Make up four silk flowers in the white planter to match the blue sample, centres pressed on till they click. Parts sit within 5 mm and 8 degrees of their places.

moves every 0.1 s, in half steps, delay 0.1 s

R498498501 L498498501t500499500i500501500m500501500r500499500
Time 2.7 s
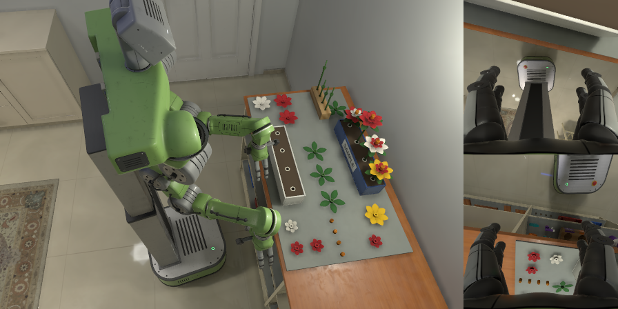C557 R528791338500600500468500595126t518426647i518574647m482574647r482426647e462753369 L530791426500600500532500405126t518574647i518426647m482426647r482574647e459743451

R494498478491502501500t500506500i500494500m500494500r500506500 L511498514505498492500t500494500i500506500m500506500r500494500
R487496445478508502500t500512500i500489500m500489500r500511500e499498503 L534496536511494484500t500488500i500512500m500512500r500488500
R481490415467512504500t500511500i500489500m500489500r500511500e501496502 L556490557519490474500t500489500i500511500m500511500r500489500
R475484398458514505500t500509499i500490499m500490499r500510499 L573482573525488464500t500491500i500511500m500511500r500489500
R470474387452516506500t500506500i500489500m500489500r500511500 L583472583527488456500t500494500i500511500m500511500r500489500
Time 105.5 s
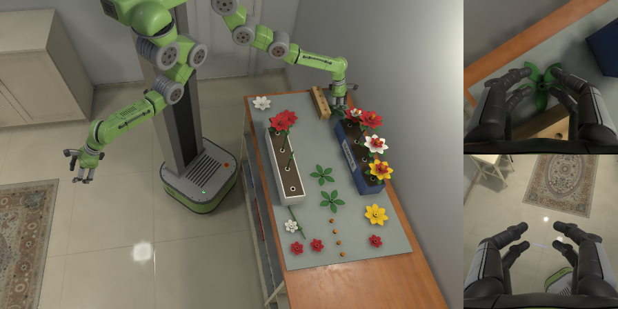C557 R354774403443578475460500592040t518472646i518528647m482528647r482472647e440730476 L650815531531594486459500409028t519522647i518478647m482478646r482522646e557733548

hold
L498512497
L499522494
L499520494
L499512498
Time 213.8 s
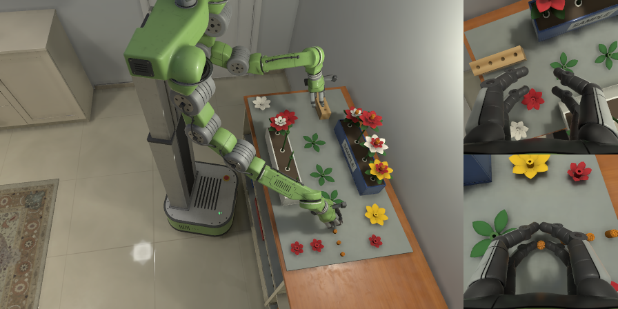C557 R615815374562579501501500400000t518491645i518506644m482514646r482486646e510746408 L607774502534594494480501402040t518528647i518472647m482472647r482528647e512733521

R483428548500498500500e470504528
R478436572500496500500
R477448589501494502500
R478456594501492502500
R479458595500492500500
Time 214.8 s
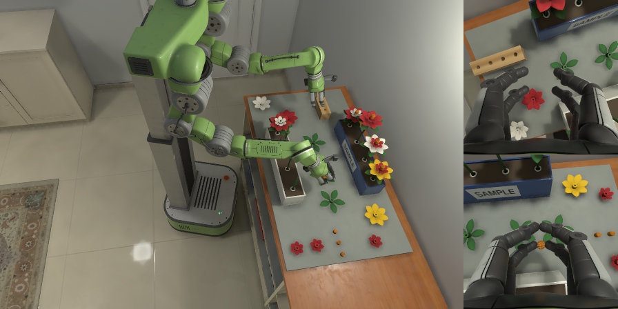C557 R605787413561579504507500400000t518491645i518506644m482514646r482486646e491746424 L607774502534594494480501402040t518528647i518472647m482472647r482528647e512733521

R474458596503494501500
R473458594501494502500
R470458593500494500500
R469458594
R466458594
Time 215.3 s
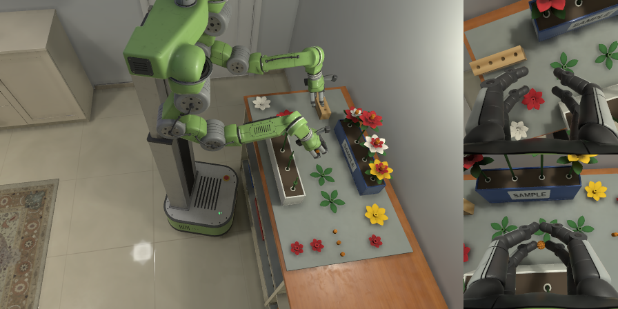C557 R598776438562579507512500401000t518491645i518506644m482514646r482486646e484743429 L607774502534594494480501402040t518528647i518472647m482472647r482528647e512733521

R463458593501498502500
R459460591e494492509
R454460587e492494510
R447464582e488494507
R438472578
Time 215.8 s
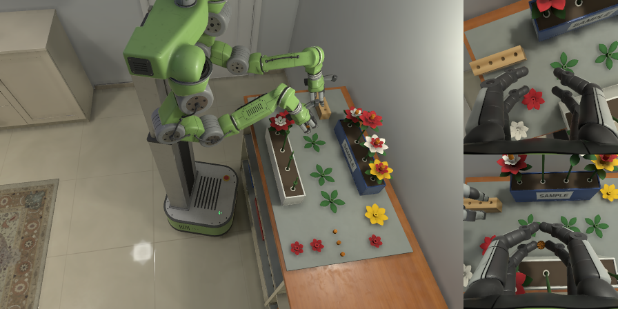C557 R590766460561579508513500401000t518491645i518506644m482514646r482486646e481741432 L607774502534594494480501402040t518528647i518472647m482472647r482528647e512733521

R424494563
R412516544
R412530526
R421538513
R443538507
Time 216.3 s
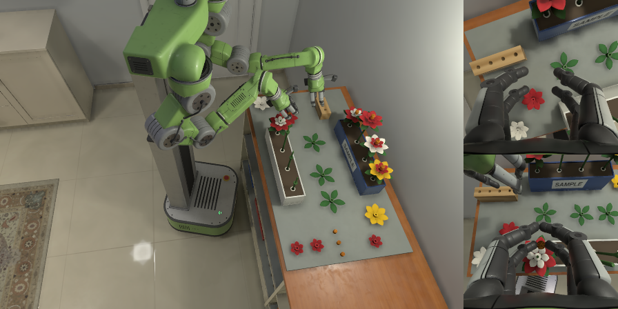C557 R569765477561579508513500401000t518491645i518506644m482514646r482486646e471740429 L606774502534594493480500402040t518528647i518472647m482472647r482528647e512733521

R464532503
R482520502
hold
hold
hold
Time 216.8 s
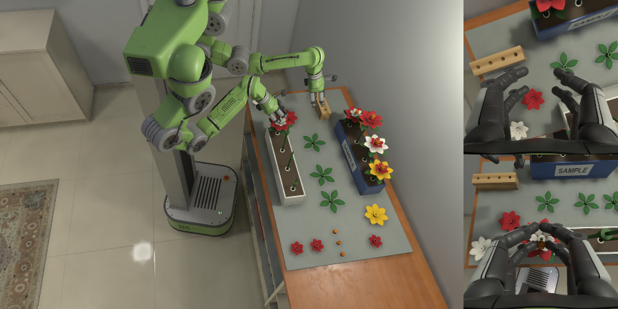C557 R560772478561579508513500401000t518491645i518506644m482514646r482486646e465742424 L607774502534594493480500402040t518528647i518472647m482472647r482528647e512733521

hold
hold
R497500499
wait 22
R509500499
R519500500
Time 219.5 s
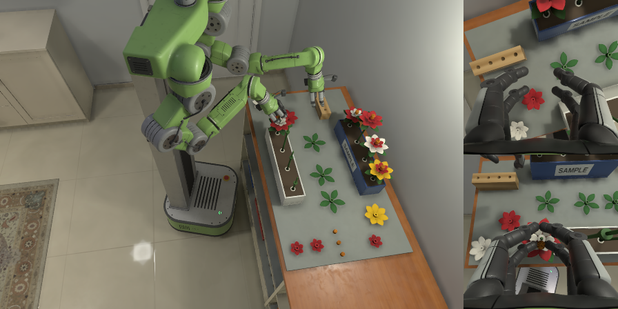C557 R560772478561579508513500401000t518491645i518506644m482514646r482486646e465742424 L607774502534594493480500402040t518528647i518472647m482472647r482528647e512733521

R517500501
R507502500
R500502500
R497504499
R497506499
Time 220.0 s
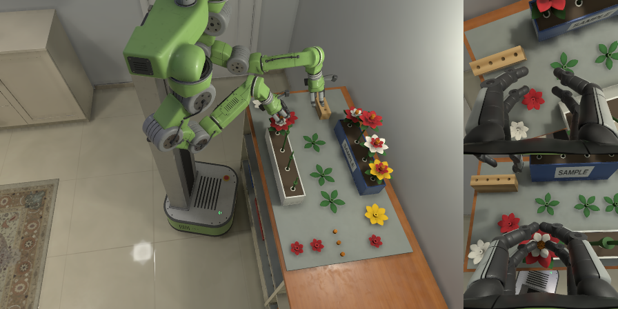C557 R564772478561579508513500401000t518491645i518506644m482514646r482486646e467742426 L607774502534594493480500402040t518528647i518472647m482472647r482528647e512733521

R497508499
R497510499
R498510501
hold
hold
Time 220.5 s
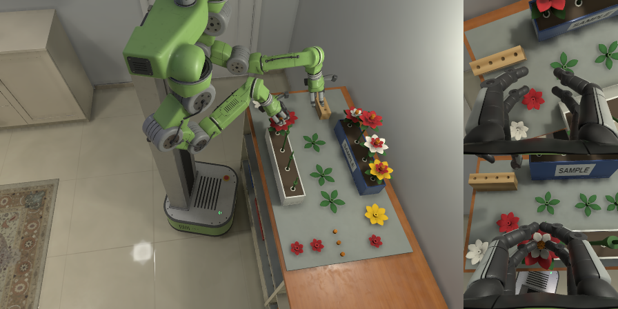C557 R563775478561579508513500401000t518491645i518506644m482514646r482486646e467743425 L607774502534594493480500402040t518528647i518472647m482472647r482528647e512733521

hold
hold
hold
R497500499
hold
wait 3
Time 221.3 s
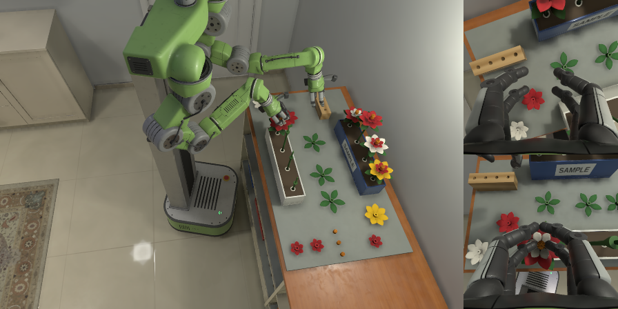C557 R563775478561579508513500401000t518491645i518506644m482514646r482486646e467743425 L607774502534594493480500402040t518528647i518472647m482472647r482528647e512733521

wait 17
Rt500499500i500501500m500494498r500506498
R497502499t500494501i500508501m500500499r500500499
Rt500489501i500514502m500506500r500494500
Rt500489501i500515502m500507500r500492500
Rt500493501i500510502m500507501r500492501
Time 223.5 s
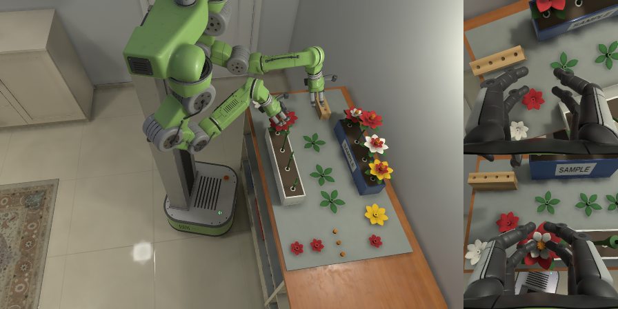C557 R563775478561579508513500401016t518483646i518515645m482517646r482483646e467743425 L607774502534594493480500402040t518528647i518472647m482472647r482528647e512733521

Rr500496501
R498496501t500502500i500498500m500497500r500503500
R498484501t500505500i500495500m500495500r500505500
R497472499t500505500i500495500m500495500r500506500
R494468499t500505500i500495500m500495500r500505500
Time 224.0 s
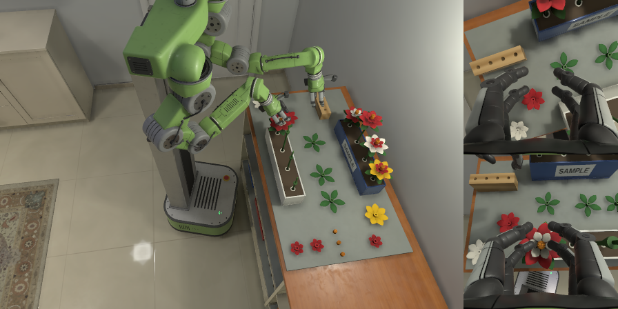C557 R563773478561579508513500401020t518482646i518518647m482518647r482482647e467743425 L607774502534594493480500402040t518528647i518472647m482472647r482528647e512733521

R494472499t500505500i500495500m500495500r500505500
R496480500t500505500i500495500m500495500r500505500
R497488499t500505500i500495500m500495500r500505500
R497496499t500505500i500495500m500495500r500505500
Rt500505500i500495500m500494500r500506500
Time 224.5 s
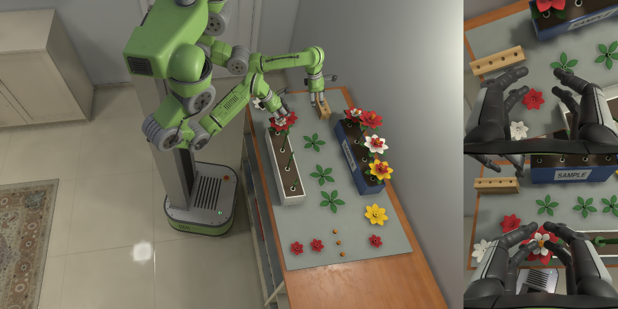C557 R563768478561579508514500401006t518490647i518511647m482511647r482489647e467741426 L607774502534594493480500402040t518528647i518472647m482472647r482528647e512733521

R497504499t500505500i500495500m500494500r500506500
R498506501t500502500i500497500m500497500r500503500
R498506501t500508497i500488495m500488495r500512495
R497506499t500518490i500474485m500474485r500526485
R497506499t500521488i500470482m500470481r500530481
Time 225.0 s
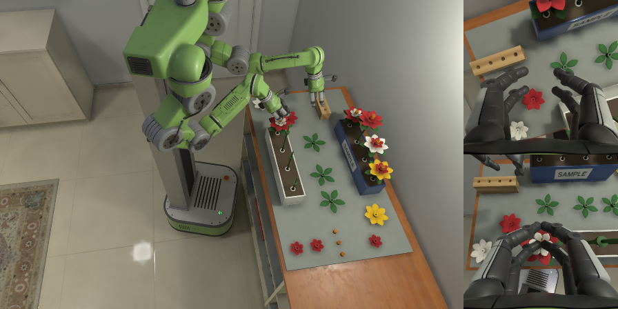C557 R563769478561579508513500401000t518495646i518506647m482506647r482494647e467741426 L607774502534594493480500402040t518528647i518472647m482472647r482528647e512733521

R497508499t500513493i500481489m500480489r500520489
R498508501t500505497i500491495m500491495r500509495
R497508499t500501499i500497498m500497498r500503498
R497508499t500501499
R497510499i500497499
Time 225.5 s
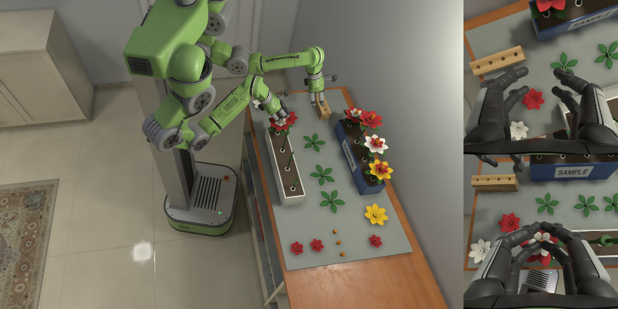C557 R563772478561579508513500401000t518494646i518507646m482506646r482494646e467742425 L607774502534594493480500402040t518528647i518472647m482472647r482528647e512733521

R498512501m500497498r500503498
R497516499
R499520498t500502499m500497499r500503499
R498522497
R498522497
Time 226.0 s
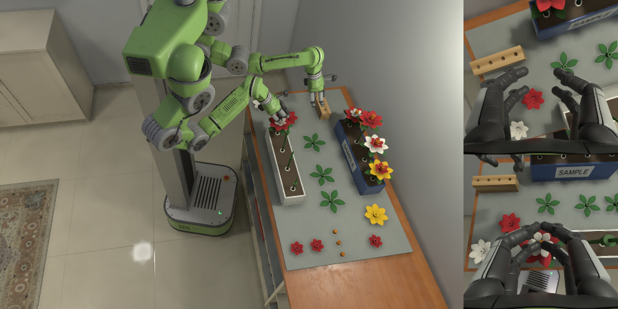C557 R563772478561578509513501401000t518494646i518507646m482506645r482494645e467742425 L606774502534594493480501402040t518528647i518472647m482472647r482528647e512733521

R498520497
R498516497
R498510497
R501504497
R501498497r500503499
R500494500
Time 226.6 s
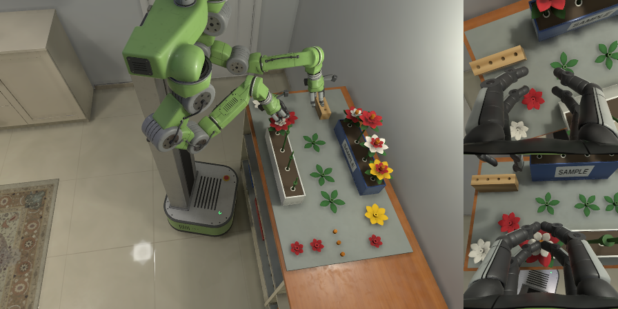C557 R563772478561579508513500401000t518494646i518507646m482506645r482494645e467742425 L606774502534594493480500402040t518528647i518472647m482472647r482528647e512733521

R498488501
R496480500m500497499
R496476500
hold
hold
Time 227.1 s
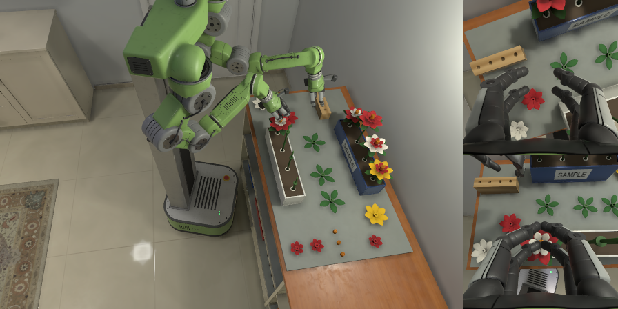C557 R563768478561579508514500401000t518494646i518507646m482507646r482494645e467741425 L606774502534594493480500402040t518528647i518472647m482472647r482528647e512733521

R499498498
hold
R499496498r500502499
R509482495500498500500t500496500i500502500m500503500r500496500
R520462487t500486501i500513501m500514501r500486501
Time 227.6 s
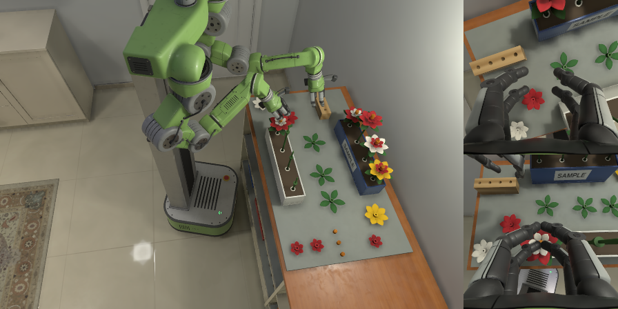C557 R563768477561579508514500401000t518494646i518507646m482507646r482493646e468741426 L607774502534594493480500402040t518528647i518472647m482472647r482528647e512733521

R533444482502496499500t500480500i500520500m500521501r500479501e526496519
R546436472500494500500t500484500i500518500m500518501e539500525 Le502502499
R558444457500494500500e542496523
R565462446500494500500t500498500i500504500m500504500r500497500e542490514
R562500436499494498500m500501500e531502505 Le500496500
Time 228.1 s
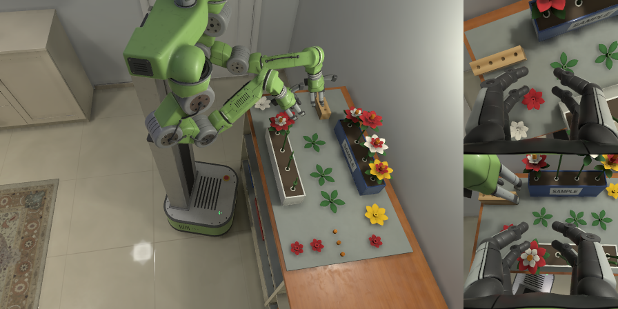C557 R575754469560579512518501402038t518473646i518527647m482527647r482473647e475740431 L607774502534594493480500402040t518528647i518472647m482472647r482528647e512733521

R554532432499494498500m500499500
R549552430r500501500
R544558431499496498500
R542562430499494498500t500501500i500499500
R542562430500494500500m500499500r500501500
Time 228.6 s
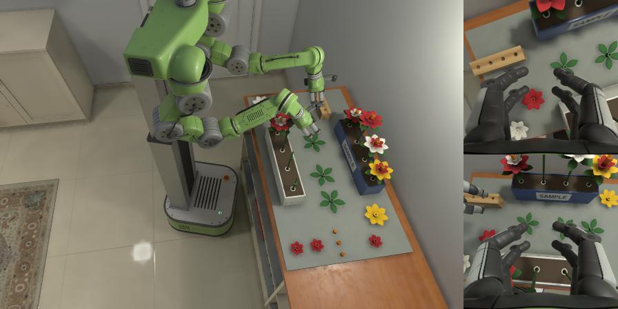C557 R590764452560579515523500403038t518473646i518527647m482527647r482473647e481742430 L606774502534594493480500402040t518528647i518472647m482472647r482528647e511732521

R541562428500496500500
R541560428499496498500
R538562428501494497500
R536562429501494497500
R536564429499496498500
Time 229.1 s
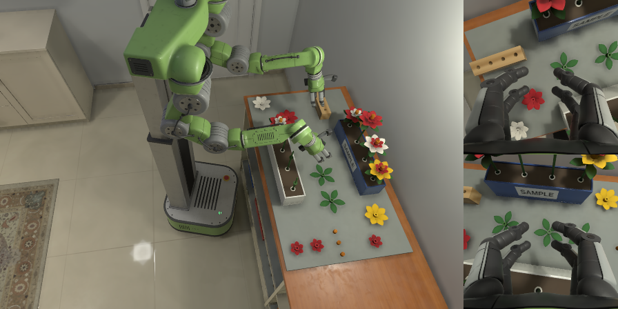C557 R601780432559579519529501404036t518474646i518526646m482526647r482474647e488746427 L607774502534594493480500402040t518528647i518472647m482472647r482528647e511732521

R537562430499496498500
R537564430499494498500
R535564431498494501500
R534564430498494501500
R534564430499494498500
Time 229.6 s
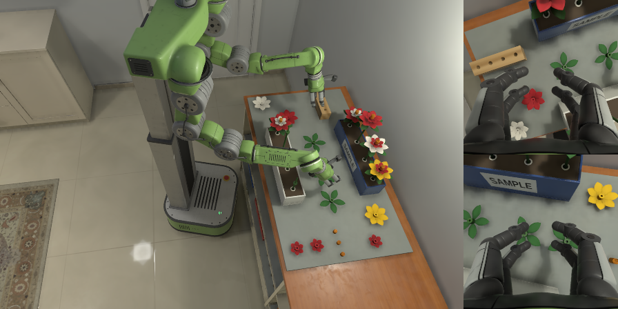C557 R612797414557579522534501406036t518474646i518526646m482526647r482474647e500747421 L607774502534594493480500402040t518528647i518472647m482472647r482528647e511732521

R529562436499494498500
R525558445499494498500
R516548462
R507538481
R500522496498500501500
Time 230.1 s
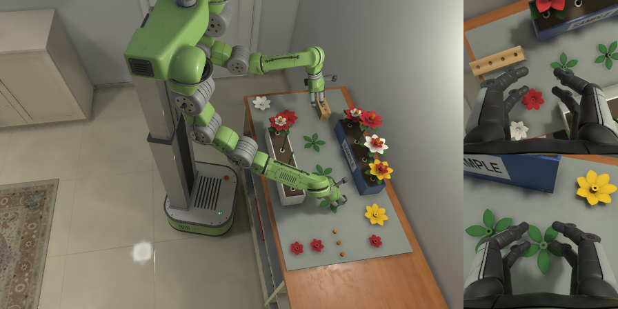C557 R619812399557578525539501408036t518474646i518526646m482526647r482474647e513746412 L607774502534594494480501402040t518528647i518472647m482472647r482528647e511732521

hold
hold
R497500502
hold
hold
hold
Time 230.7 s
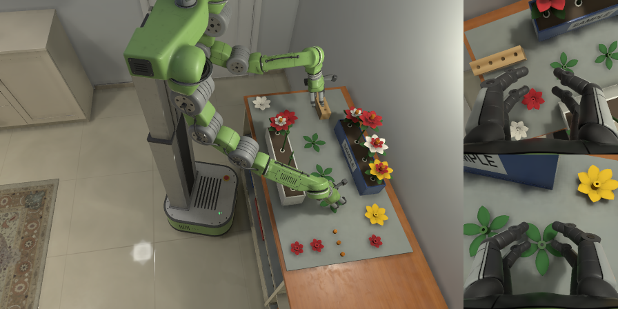C557 R619814399557579524539500408036t518474646i518526646m482526647r482474647e514746411 L607774502534594494480501402040t518528647i518472647m482472647r482528647e511732521

R499500503
hold
R498498501
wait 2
R497510499t500505500i500495500m500494500r500505500
R497522499t500511500i500489500m500488500r500511500
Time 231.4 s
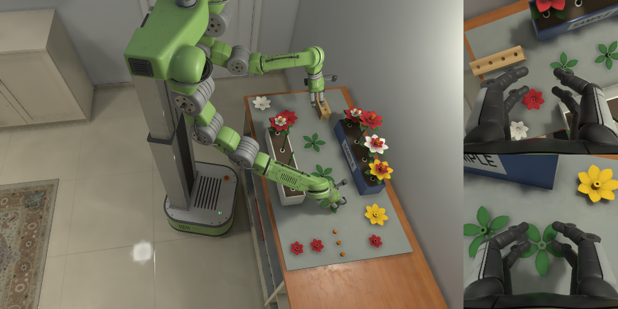C557 R620814399557579524539500408036t518474646i518526646m482526647r482474647e514746411 L607774502534594494480501402040t518528647i518472647m482472647r482528647e511732521

R497522499t500512500i500488500m500487500r500512500
R499514498m500492499
Rt500503499i500494498m500493498r500506498
R497502502t500502499i500496498m500495498r500505498
R497502502t500501499
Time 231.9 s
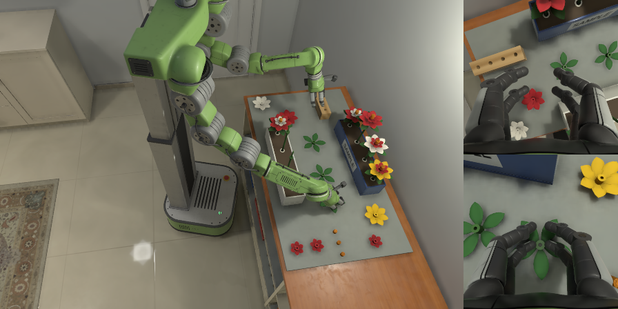C557 R620818398557579524539500408011t518487646i518514646m482514647r482484647e515746410 L607774502534594494480501402040t518528647i518472647m482472647r482528647e511732521

hold
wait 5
R498500501
R498486501e504496500 Le504510500
R496470500e494496501
R492446502499496498500e488496503
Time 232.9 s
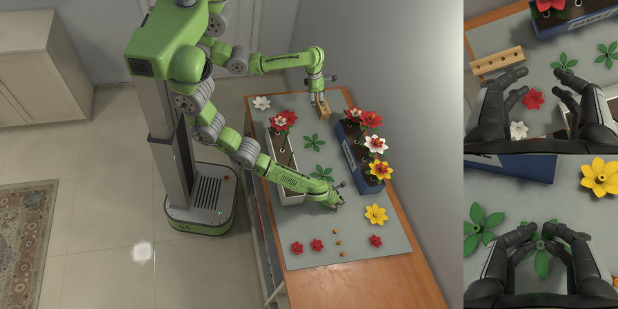C557 R620818398556579524539500408008t518488645i518511645m482514646r482484646e515746411 L606774502534594494480501402040t518528647i518472647m482472647r482528647e512733521

R484430508500488500500e485494502
R473418514500478500500e487488498 Le502500499
R464414517502468499500
R458412519502466499500
R454416517501466502500
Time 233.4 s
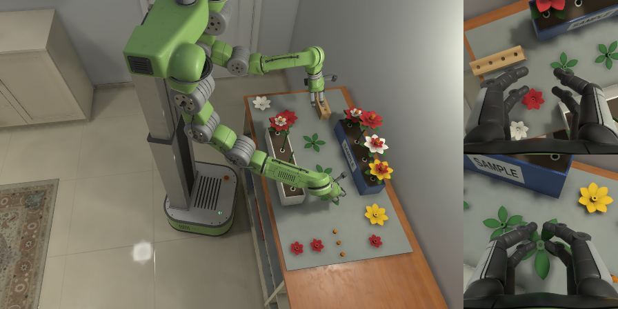C557 R614799401553579532552499414007t518488645i518511645m482514646r482484646e510744411 L606774502534594493480500402040t518528647i518472647m482472647r482528647e511733521

R450420514501464502500
R447422514501464502500
R442424512501464502500
R437424513501462502500
R436432511501462502500
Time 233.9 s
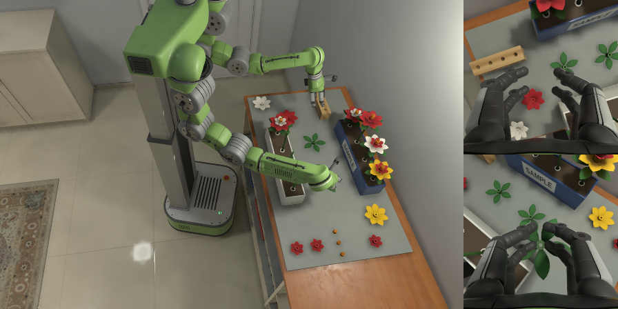C557 R602781404543579544573499432007t518488645i518511645m482514646r482484646e506739410 L607774502534594494480501402040t518528647i518472647m482472647r482528647e512733521

R437444508501462502500
R429462506504462502500
R421478501504462502500
R425500499501466502500
R437518496501470502500
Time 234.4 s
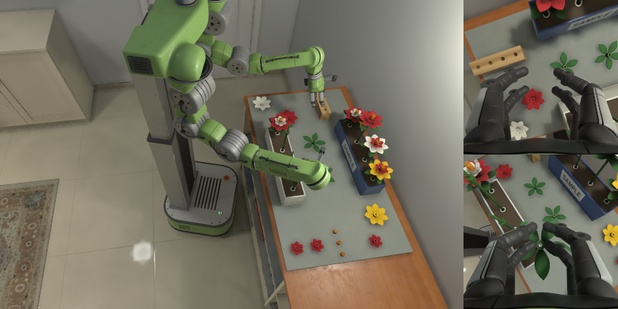C557 R582766407524579557592499462007t518488645i518511645m482514646r482484646e502732410 L607774502534594494480500402040t518528647i518472647m482472647r482528647e512733521

R454526498501478502500
R471524499
R484514500
hold
hold
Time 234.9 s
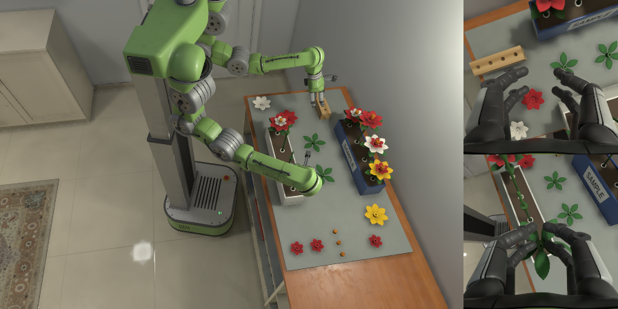C557 R572771406515579560597500476007t518488645i518511645m482514646r482484646e498732410 L607774502534594494480501402040t518528647i518472647m482472647r482528647e512733521

hold
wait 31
R498502501
R500506500
R500510500
R498512501
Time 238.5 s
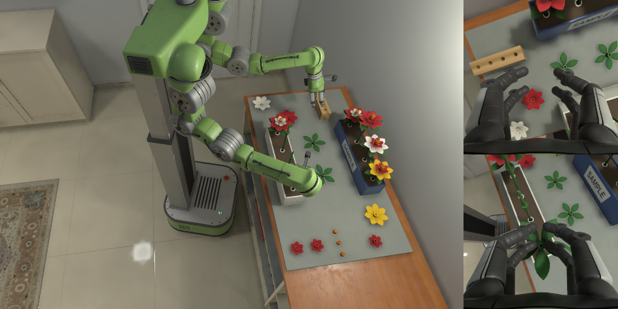C557 R572772406515579560597500476007t518488645i518511645m482514646r482484646e498732410 L606774502534594494480501402040t518528647i518472647m482472647r482528647e512733521

R498518501
R498520501
R498522501
R497524502
R497526502
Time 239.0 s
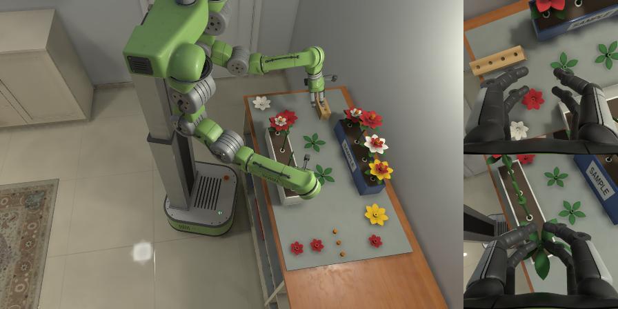C557 R572777406515579560597500476007t518488645i518511645m482514646r482484646e498735410 L607774502534594494480501402040t518528647i518472647m482472647r482528647e512733521

R498524501
R498520501
R498516501
hold
hold
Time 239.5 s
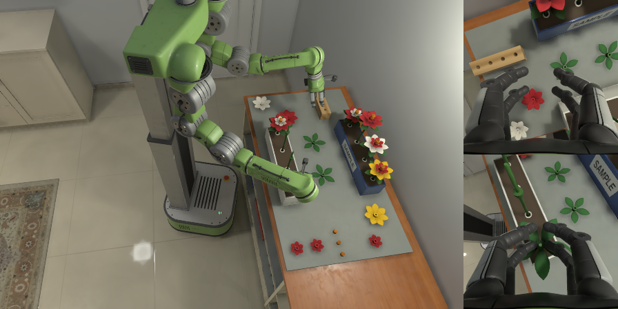C557 R572783406515579560597500476007t518488645i518511645m482514646r482484646e498738410 L607774502534594494480501402040t518528647i518472647m482472647r482528647e512733521

hold
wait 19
R497500502i500501500
R497502502t500496501i500505501m500501499r500500499
R498500501t500490501i500510502m500507500r500494500
R497494499t500488501i500512501m500511500r500491500
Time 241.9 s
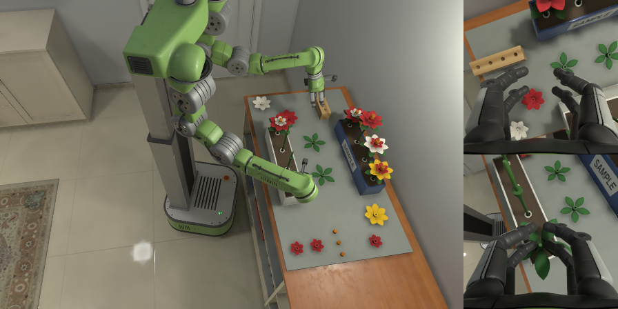C557 R572784406515579560597500476010t518487645i518512645m482514646r482484646e498739411 L607774502534594494480501402040t518528647i518472647m482472647r482528647e512733521

R497476499i500510501e505498497
R497460502500502500500
R497450502500514500500
R498448501500526500500i500501500
R507454493500534500500
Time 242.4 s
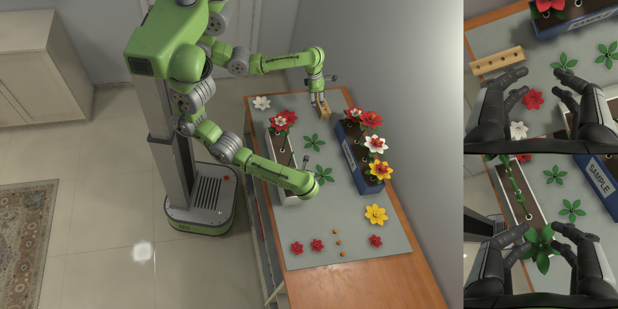C557 R572777406517579559596500472034t518475646i518525646m482525646r482476646e497737411 L607774502534594494480501402040t518528647i518472647m482472647r482528647e512734521

R519462481500538500500
R527478474500538500500
R528492473500538500500
R530502472502540499500
R533504470500540500500
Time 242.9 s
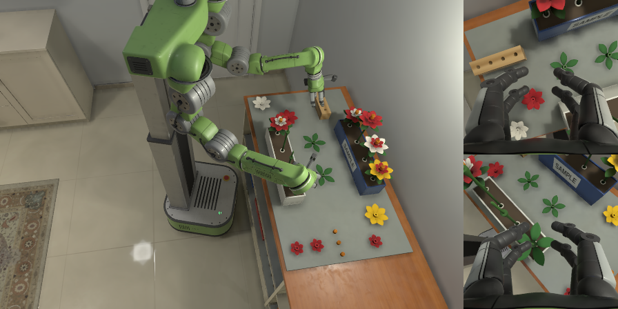C557 R577769401535579550581500442034t518475646i518525646m482525646r482475646e494737412 L606774502534594494480501402040t518528647i518472647m482472647r482528647e512734521

R537506465499538498500
R541506463499538498500
R543510462499540498500
R544510461499540498500
R544510461499540498500
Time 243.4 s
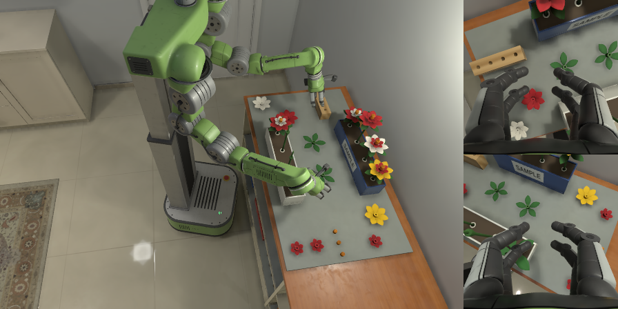C557 R589771391551579535556501417034t518475646i518525646m482525646r482475646e495739411 L606774502534594494480501402040t518528647i518472647m482472647r482528647e512734521

R544508461497540499500
R544510461497540499500
R545510463499538498500
R544508464499538498500
R540508466497536499500
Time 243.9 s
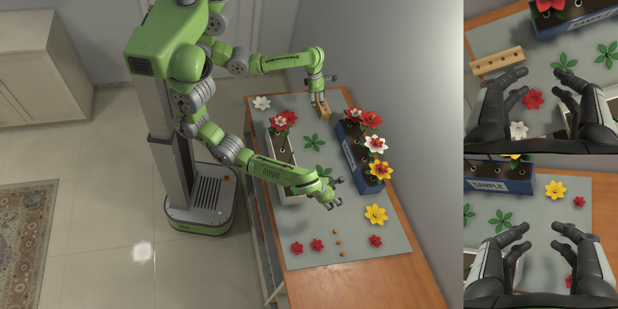C557 R602774379560579515523501403034t518475646i518525646m482525646r482475646e500740410 L607774502534594494480501402040t518528647i518472647m482472647r482528647e512734521

R531506474497528499500
R522504482499520498500
R509502492499512498500
R502498499
hold
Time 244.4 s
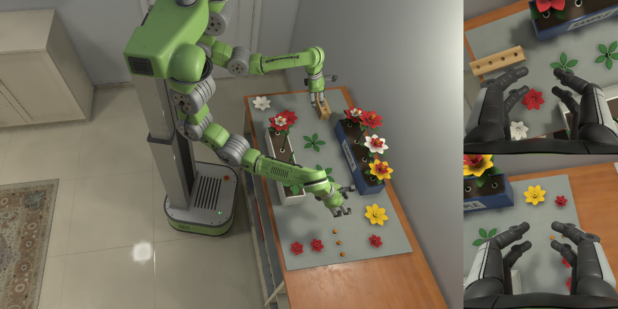C557 R609776372562579501501501400034t518475646i518525646m482525646r482475646e504739409 L607774502534594494480501402040t518528647i518472647m482472647r482528647e512734521

hold
hold
B500496503
B500489509
B501480515
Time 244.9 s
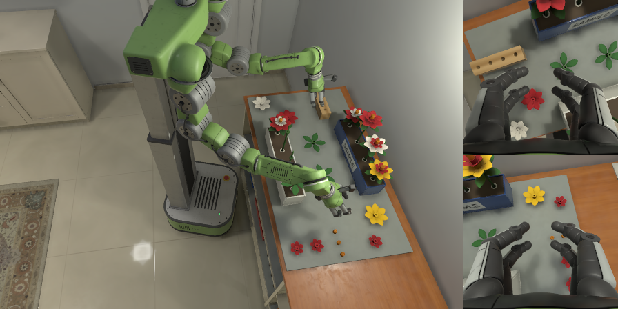C557 R610776372562579501501500400034t518475646i518525646m482525646r482475646e504740409 L606774502534594494480500402040t518528647i518472647m482472647r482528647e511734520

B501473521
B501465526
B502458531
B502452536
B503448541
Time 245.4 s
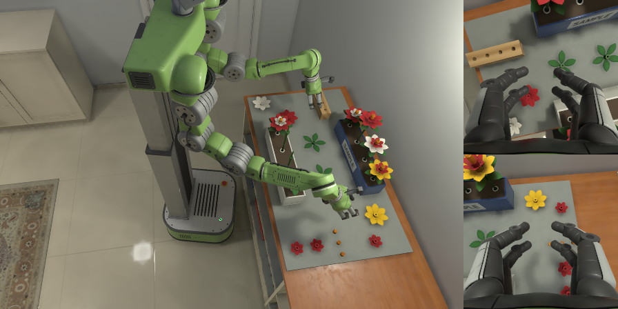C557 R616776370562578506509500400034t518475646i518525646m482525646r482475646e508740397 L602774499534594496488500401040t518528647i518472647m482472647r482528647e506734509

B503444544
B504440546
R499500498 B504438548
B504437549
B503437549
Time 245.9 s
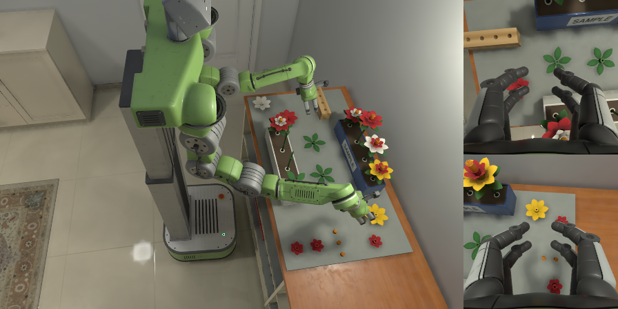C557 R630776367560578516525500403034t518475646i518525646m482525646r482475646e519740376 L595774492534594502505500400040t518528647i518472647m482472647r482528647e499734486

B503437548
B504439547
B504442545
B503447541
B502452537
